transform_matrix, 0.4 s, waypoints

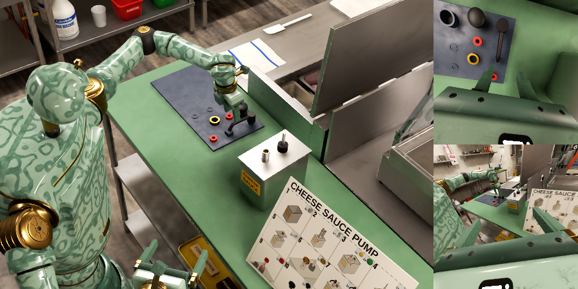R 436 -249 351, 17 97 -19, 98 -16 11, 110. L 463 455 128, 13 9 -99, 65 -76 2, 49. Base. Camera 641 -960 1450, -11 69 -72, 99 15 -1
right matrix: -0.073 0.982 0.174 0.436 0.206 -0.156 0.966 -0.249 0.976 0.106 -0.191 0.351; gripper: 0.110
left matrix: 0.752 0.646 0.133 0.463 0.640 -0.763 0.092 0.455 0.161 0.016 -0.987 0.128; gripper: 0.049
base: 0.000 0.000 0.000

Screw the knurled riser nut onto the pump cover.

left matrix: 0.429 0.903 0.027 0.412 0.902 -0.430 0.044 0.505 0.051 0.005 -0.999 0.097
